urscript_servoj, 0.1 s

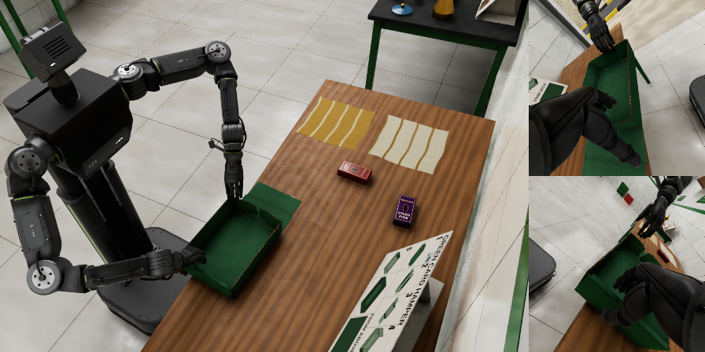R joints 43 38 -55 92 83 -69 -55, 480 -109 880, 1 -1 -100, -3 100 -1, 41, tips 13 15 104, 17 67 105, 3 69 105, -10 71 102, -24 67 92. L joints 84 65 -111 115 84 -36 -14, 434 204 910, -5 8 -100, -46 88 10, 81, tips 13 11 103, 18 -89 104, 4 -90 105, -10 -90 102, -23 -87 86. Torso joints 781. Base. Camera 1102 -529 2075, -38 54 -75, 85 52 -7
servoj([0.7461, 0.6591, -0.9541, 1.5993, 1.4531, -1.2104, -0.9662]) # right
rq_move(126) # right
set_thumb([0.013, 0.015, 0.104]) # right
set_index([0.017, 0.067, 0.105]) # right
set_middle([0.003, 0.069, 0.105]) # right
set_ring([-0.010, 0.071, 0.102]) # right
set_little([-0.024, 0.067, 0.092]) # right
servoj([1.4727, 1.1286, -1.9415, 1.9997, 1.4731, -0.6360, -0.2527]) # left
rq_move(0) # left
set_thumb([0.013, 0.011, 0.103]) # left
set_index([0.018, -0.089, 0.104]) # left
set_middle([0.004, -0.090, 0.105]) # left
set_ring([-0.010, -0.090, 0.102]) # left
set_little([-0.023, -0.087, 0.086]) # left
set_torso([0.781])
set_base([0.000, 0.000, 0.0000])

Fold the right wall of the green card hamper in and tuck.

servoj([0.8092, 0.7003, -0.9857, 1.6076, 1.4885, -1.2198, -0.9268]) # right
rq_move(24) # right
set_thumb([0.013, -0.005, 0.105]) # right
set_index([0.017, 0.082, 0.106]) # right
set_middle([0.003, 0.086, 0.105]) # right
set_ring([-0.010, 0.088, 0.102]) # right
set_little([-0.024, 0.084, 0.088]) # right
servoj([1.4443, 1.0629, -1.9528, 1.9477, 1.4325, -0.6177, -0.2218]) # left
set_thumb([0.013, 0.011, 0.104]) # left
set_ring([-0.011, -0.090, 0.102]) # left
set_little([-0.024, -0.088, 0.085]) # left
